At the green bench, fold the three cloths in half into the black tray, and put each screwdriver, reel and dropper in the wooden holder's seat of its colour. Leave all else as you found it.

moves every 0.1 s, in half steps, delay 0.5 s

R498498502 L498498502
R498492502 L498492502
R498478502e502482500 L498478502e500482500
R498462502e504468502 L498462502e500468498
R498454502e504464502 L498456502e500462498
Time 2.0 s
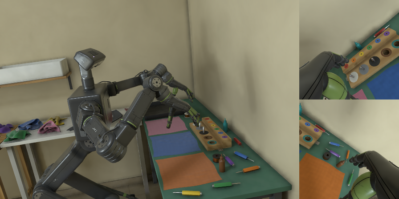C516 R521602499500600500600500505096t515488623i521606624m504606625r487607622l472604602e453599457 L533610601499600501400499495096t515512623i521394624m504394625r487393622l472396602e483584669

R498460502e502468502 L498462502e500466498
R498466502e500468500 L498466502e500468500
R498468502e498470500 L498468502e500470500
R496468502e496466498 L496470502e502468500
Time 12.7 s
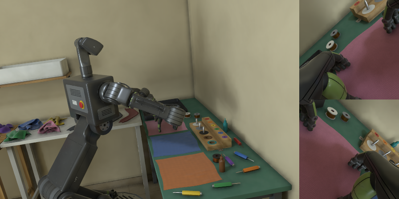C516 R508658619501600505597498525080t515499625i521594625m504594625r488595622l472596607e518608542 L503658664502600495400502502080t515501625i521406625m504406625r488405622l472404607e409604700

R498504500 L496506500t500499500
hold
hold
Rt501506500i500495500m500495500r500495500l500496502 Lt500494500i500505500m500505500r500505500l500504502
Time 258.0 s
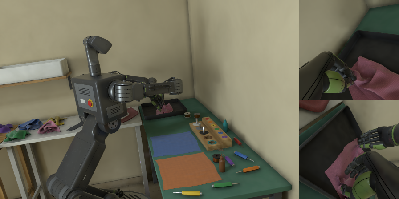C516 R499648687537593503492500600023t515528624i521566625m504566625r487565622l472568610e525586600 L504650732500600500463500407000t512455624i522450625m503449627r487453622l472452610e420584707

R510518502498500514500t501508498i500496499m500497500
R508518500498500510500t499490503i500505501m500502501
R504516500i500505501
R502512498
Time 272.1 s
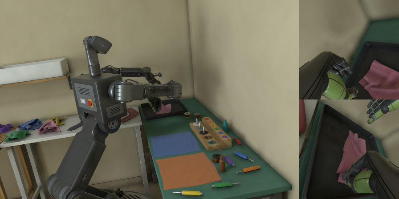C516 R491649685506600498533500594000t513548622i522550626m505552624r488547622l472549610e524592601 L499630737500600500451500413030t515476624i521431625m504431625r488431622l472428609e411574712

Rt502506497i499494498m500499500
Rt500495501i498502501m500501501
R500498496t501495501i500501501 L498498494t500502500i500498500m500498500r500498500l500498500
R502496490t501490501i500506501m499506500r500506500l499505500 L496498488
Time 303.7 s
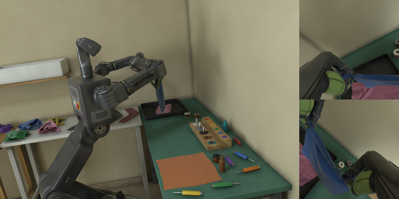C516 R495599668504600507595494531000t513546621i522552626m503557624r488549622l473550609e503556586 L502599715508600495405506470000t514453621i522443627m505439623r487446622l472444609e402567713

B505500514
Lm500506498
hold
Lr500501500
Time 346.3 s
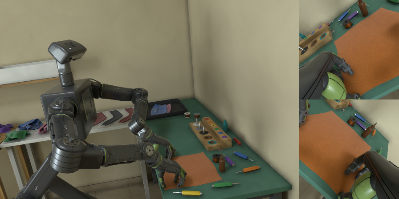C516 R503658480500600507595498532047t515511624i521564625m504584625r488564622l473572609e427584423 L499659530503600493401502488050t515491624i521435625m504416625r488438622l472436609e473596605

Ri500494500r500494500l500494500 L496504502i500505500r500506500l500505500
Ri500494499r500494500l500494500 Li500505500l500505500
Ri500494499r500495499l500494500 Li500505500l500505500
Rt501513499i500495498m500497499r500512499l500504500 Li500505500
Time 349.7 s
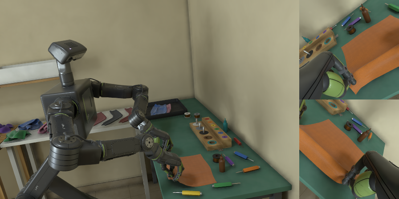C516 R504650480499600507595499532000t511550617i520539621m504562623r487547621l472549609e425581422 L500650530502600493401502488000t511449617i520461621m504438623r488453621l472451610e475591606

R512444506 L510446506
R512444506 L510446506
R512442508500502500500 L512444510
R512440512 L514442512500498500500
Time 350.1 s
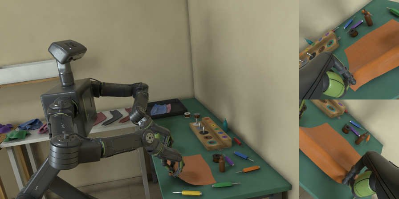C516 R505644480499600507595498532000t511550617i520539621m504562623r487547621l472549609e426580422 L501644530503600493401502488000t511449617i520461621m504438623r488453621l472451610e475588607

R512438516500502500500 L516440516e502474508
R510440520500504500500e518478508 L516440520500496500500e502478512
R508442524500504500500 L514442524500496500500
R508442526500504498500 L514444526500496500500
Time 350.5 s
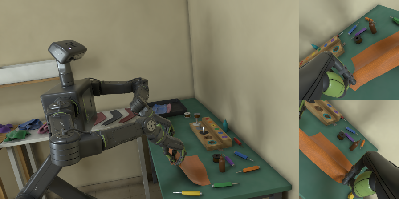C516 R508630481499600507595499532000t511550617i520539621m504562623r487547621l472549609e427577423 L504631531502600493401502488000t511449617i520461621m504438623r488453621l472451610e476580609

R504450530 L512452530500496500500
R502448534500502500500 L510450534
R500454540 L508454542500498500500
R498456546500502500500 L508458548500496500500
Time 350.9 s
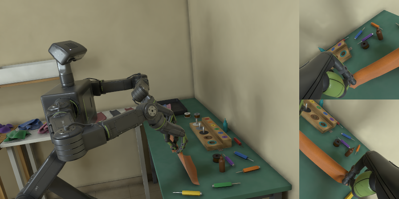C516 R511619484499600507595498530000t511550617i520539621m504562623r487547621l472549609e430575424 L508619534503600493401502486000t511449617i520461621m504438623r488453621l472451610e476576611

R497458552 L509460552
R495462554 L507464552500498500500
R496478534 L504478532
R498492512 L500492510
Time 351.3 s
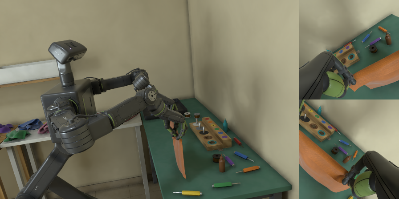C516 R512608491500600507596498528000t511550617i520539621m504562623r487547621l472549609e435570427 L511609541503600493401502484000t511449617i520461621m504438623r488453621l472451610e475569615

hold
hold
hold
hold
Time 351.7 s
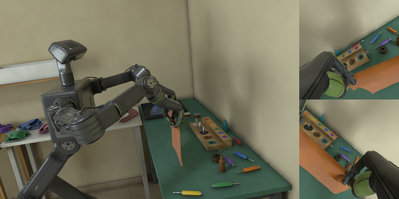C516 R512600501500600507596498528000t511550617i520539621m504562623r487547621l472549609e442566431 L513601552503600493402502482000t511449617i520461621m504438623r488453621l472451610e473565624

hold
L496498504
hold
hold
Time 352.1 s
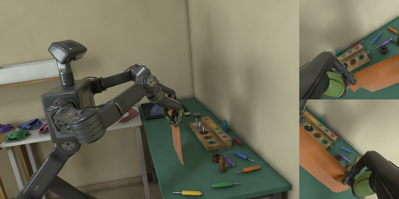C516 R512600501499600508596498527000t511550617i520539621m504562623r487547621l472549609e443566432 L513601552503600493402501482000t511449617i520461621m504438623r488453621l472451610e473565625

hold
hold
hold
hold
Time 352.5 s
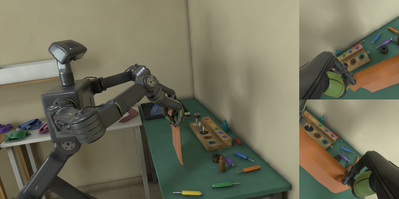C516 R512600502499600508596498527000t511550617i520539621m504562623r487547621l472549609e443566432 L512601552503600493402502482000t511449617i520461621m504438623r488453621l472451610e473565625

hold
hold
hold
hold
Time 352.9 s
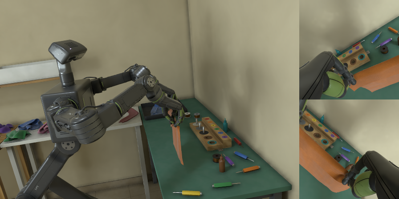C516 R512600502499600508596498527000t511550617i520538621m504562623r487547621l472549609e443566432 L512601552503600493402501482000t511449617i520461621m504438623r488453621l472451610e473565625

hold
hold
hold
hold
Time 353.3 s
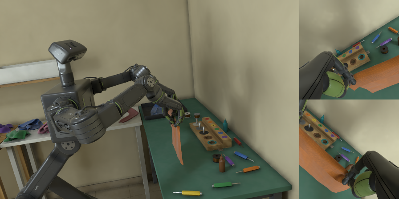C516 R512600502499600508596498527000t511550617i520538621m504562623r487547621l472549609e443566432 L512601552503600493402501482000t511449617i520461621m504438623r488453621l472451610e473565625

hold
hold
hold
hold
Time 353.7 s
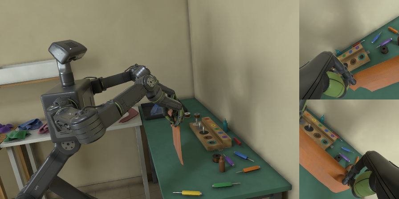C516 R512600502499600508596498527000t511550617i520538621m504562623r487547621l472549609e443566432 L512601552503600493402501482000t511449617i520461621m504438623r488453621l472451610e473565625

R502488524498508498500 L518488524500504498500
R506478548498514498500 L538476546502506498500
R511474560500514498500 L545474558500508498500
R511474560500514498500 L545476556500510496500
R511478556500516498500 L545478552500510496500
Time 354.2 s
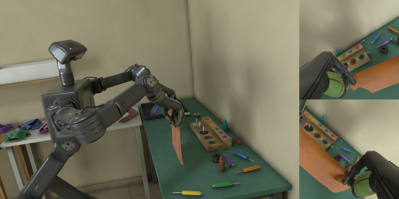C516 R512600502499600508596498527000t511550617i520538621m504562623r487547621l472549609e443566432 L512601552503600493402501482000t511449617i520461621m504438623r488453621l472451610e473565625

R509480556500516498500e539470550 L543478550500510496500
R511482558500516498500e539472554 L545482550500510498500
R511486560500516498500 L545486552500510498500
R511490564500514498500 L545490552500510496500
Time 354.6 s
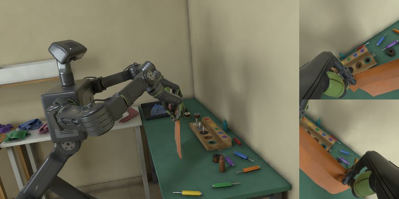C516 R514596511501600507598498518000t511550617i520538621m504562623r487547621l472549609e450563438 L521597561504600493401503487000t511449617i520461621m504438623r488453621l472451610e471564632

R511490564498514498500 L545490552500508496500
R513492564500516498500 L545492550500508496500
R513494564500516496500 L544494548500510496500
R513494564500516496500 L546494548500510496500
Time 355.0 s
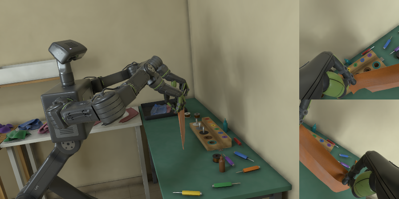C516 R517593524503600507600497506000t511550617i520538621m504562623r487547621l472549609e459557448 L531593572505600493400504495000t511449617i520461621m504438623r488453621l472451610e468564639

R513494566500516498500 L546494548500510496500
R513496568500516498500 L544494548502510496500
R515496568500516496500 L544494548500510498500
R515496570500518496500 L544496546500510498500
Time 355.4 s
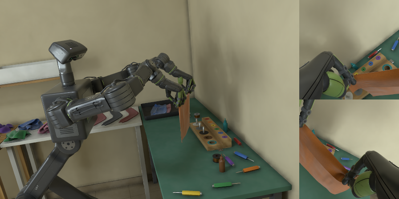C516 R520591538504600507600496495000t511550617i520538621m504562623r487547621l472549609e466554463 L542591583507600493400507502000t511449617i520461621m504438623r488453621l472451610e466565644

R513496566500516498500 L540498542500510496500
R506498540500510498500 L524498526
R500498510 L506496508
hold
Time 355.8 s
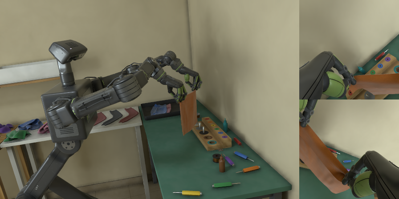C516 R524591555506600506598495481000t511550617i520538621m504562623r487547621l472549609e472551485 L554590596508599492401509511000t511449617i520461621m504438623r488453621l472451610e466566644

hold
hold
hold
R500498498 L498498498
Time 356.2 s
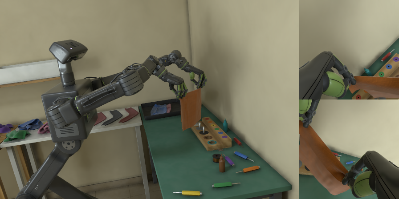C516 R526591565507600504596494473000t511550617i520538621m504562623r487547621l472549609e473550497 L560591602509599491402510515000t511449617i520461621m504438623r488453621l472451610e467567643

L498498494
hold
hold
hold
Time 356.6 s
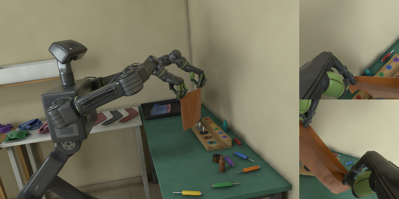C516 R526591564507600505596494473000t511550617i520538621m504562623r487547621l472549609e473550497 L560590602509599491402511515000t511449617i520461621m504438623r488453621l472451610e467567643

hold
hold
hold
B502501505
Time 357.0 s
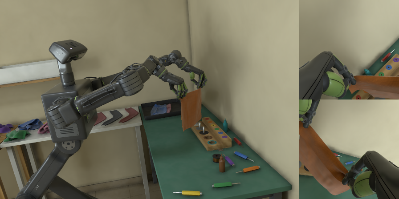C516 R527591564507600505596494473000t511550617i520538621m504562623r487547621l472549609e473550497 L560590601509599491402510515000t511449617i520461621m504438623r488453621l472451610e467567643

B506504514
B510508527
B514511538
B518514549
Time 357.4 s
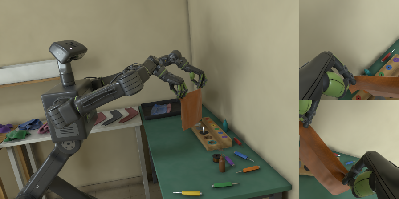C516 R527591564507600505596494473000t511550617i520538621m504562623r487547621l472549609e473550497 L560590601509599491402511515000t511449617i520461621m504438623r488453621l472451610e467567643

B521517557
B524520564
B526521569
B527522573
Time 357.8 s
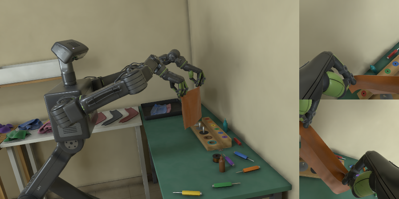C516 R528591574507600505597494478000t511550617i520538621m504562623r487547621l472549609e478550502 L559590613510599492401511510000t511449617i520461621m504438623r488453621l472451610e465567648

B527523575
B527523575
B526522574
B525521569
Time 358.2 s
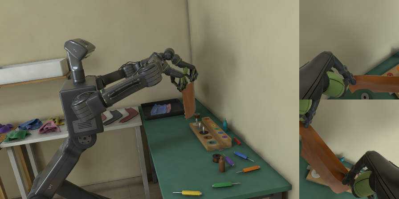C516 R531591608506600506600494497000t511550617i520538621m504562623r487547621l472549609e493550526 L555590652511599494401510491000t511449617i520461621m504438623r488453621l472451610e456567667

R498498494 B523519563
B520516555
B517514546
B514511536
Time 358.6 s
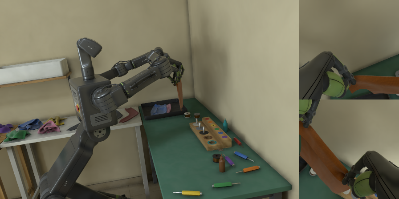C516 R526591651504600507598494520000t511550617i520538621m504562623r487547621l472549609e508550562 L538590699512599496406510469000t511449617i520461621m504438623r488453621l472451610e439567691

B509507525
B505503514
hold
hold
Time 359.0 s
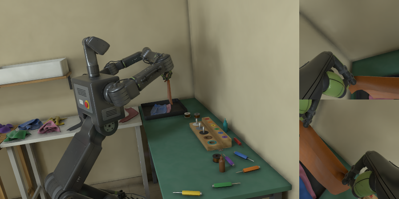C516 R514591684503600508592494538000t511550617i520538621m504562623r487547621l472549609e513550594 L517591734513599499413510452000t511449617i520461621m504438623r488453621l472451610e420567707

hold
hold
hold
R500498498 L500498498
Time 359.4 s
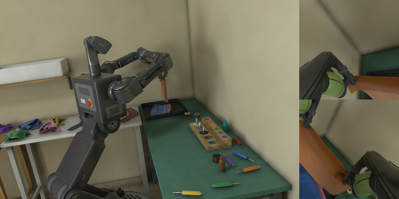C516 R508591695503600508590494544000t511550617i520538621m504562623r487547621l472549609e514550608 L508590745513599499417511446000t511449617i520461621m504438623r488453621l472451610e411567713

hold
hold
hold
hold
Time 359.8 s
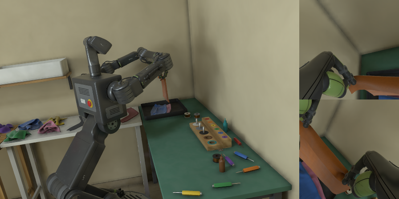C516 R509591694502600508590494544000t511550617i520538621m504562623r487547621l472549609e514550608 L509590744513599500416511446000t511449617i520461621m504438623r488453621l472451610e412567713

hold
hold
Li498513492
hold
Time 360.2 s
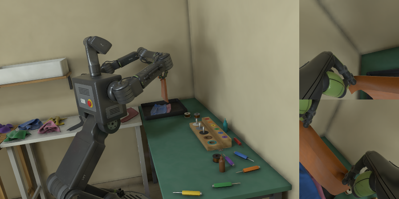C516 R509591694502600508590494544000t511550617i520538621m504562623r487547621l472549609e514550608 L509590744513599500416510446000t511449617i520461621m504438623r488453621l472451610e412567713

hold
hold
hold
hold
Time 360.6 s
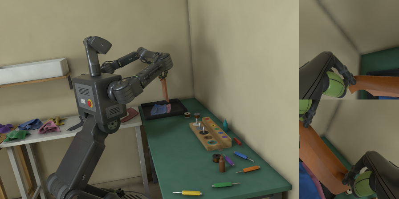C516 R509591694502600508590494544000t511550617i520538621m504562623r487547621l472549609e514550608 L509590744513599500416511446000t511449617i520461621m504438623r488453621l472451610e412567713

hold
hold
hold
hold
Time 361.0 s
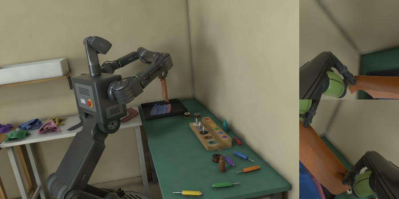C516 R509591694502600508590494544000t511550617i520538621m504562623r487547621l472549609e514550608 L509590744513599500416511446000t511449617i520461621m504438623r488453621l472451610e412567713

hold
R514512500 L512512500
R528528502500498500500 L526528502
R532534502 L532534502
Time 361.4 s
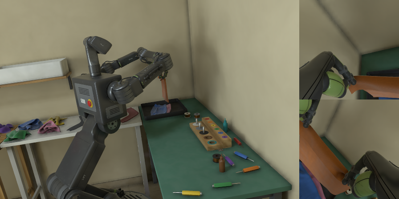C516 R509591694502600508590494544000t511550617i520538621m504562623r487547621l472549609e514550608 L509590744513599500416511446000t511449617i520461621m504438623r488453621l472451610e412567713

R528530502 L528532502
R522530502502498502500 L520530502
R516528500 L514528500
R508526498 L508526498
R504526498 L504528496
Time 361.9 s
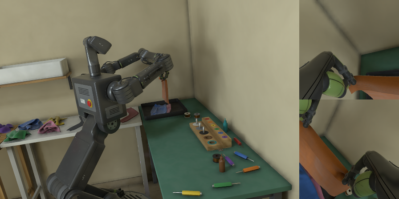C516 R512594695503600508590494544000t511550617i520538621m504562623r487547621l472549609e515552608 L512594744513599499416510446000t511449617i520461621m504438623r488453621l472451610e415568712

R502528498 L502528498
R502528496 L500526498
R500524496 L498524496
R498520498 L498520496
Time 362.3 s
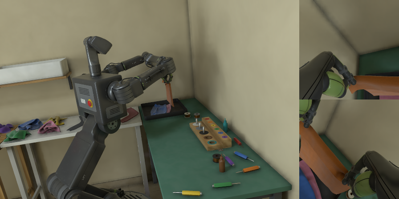C516 R517601696501600509589495545000t511550617i520538621m504562623r487547621l472549609e517556607 L517601746513599500416510446000t511449617i520461621m504438623r488453621l472451610e419571710

R492514498 L492512496
R486510496 L484508496
R476506496 L474506496
R466504496 L466504498
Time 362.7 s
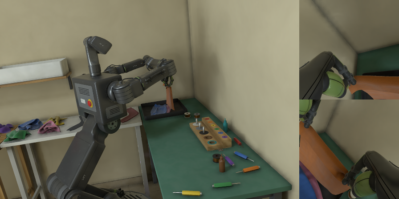C516 R518608696501600509589495545000t511550617i520538621m504562623r487547621l472549609e518560607 L518608746513599500416510446000t511449617i520461621m504438623r488453621l472451610e419574710

R462504498 L464504498
R466506498 L466504496
R470508496 L470506496
R470508496 L472508498
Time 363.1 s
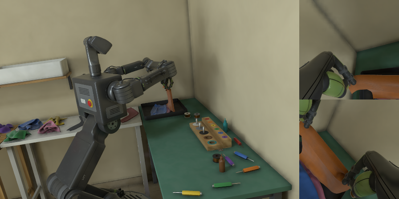C516 R516612696501600509589495545000t511550617i520538621m504562623r487547621l472549609e518561607 L516611745513599500416511446000t511449617i520461621m504438623r488453621l472451610e417576711

R472510498 L472510498
R474512498 L472510498
R474514498 L474512498
R476516498 L476514496
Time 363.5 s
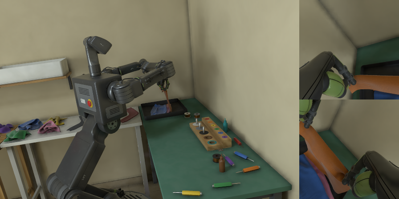C516 R508614696501600509589495545000t511550617i520538621m504562623r487547621l472549609e516562610 L509613745513599500417511446000t511449617i520461621m504438623r488453621l472451610e409578714

R478518496 L478518496
R482518496 L482518498
R488512498 L488512498
hold
